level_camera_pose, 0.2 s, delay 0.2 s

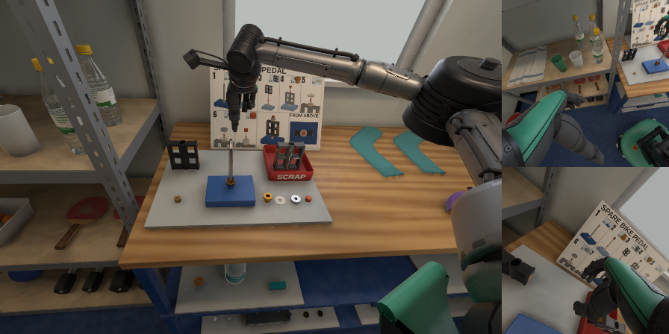R -26 268 528, 0 100 -1, -7 1 100, 46, tips 15 16 124, 24 77 126, 6 77 125, -10 40 66, -21 39 59. L -463 78 46, 40 91 -14, 33 -29 -90, 96, tips 15 12 123, 21 -106 124, 4 -106 125, -13 -107 122, -28 -104 102. Base. Head -28 32. Camera 1286, 4 63 78, 100 -7 0
R493567382500600499493501600046t500500500i500500500m500500500r500500500l500500500 L384519262540591486533471410096t500500500i500500500m500500500r500500500l500500500 B500500500 E500500

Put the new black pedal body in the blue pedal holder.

R469567381499600499494501600046 L384519261540591486533471410096
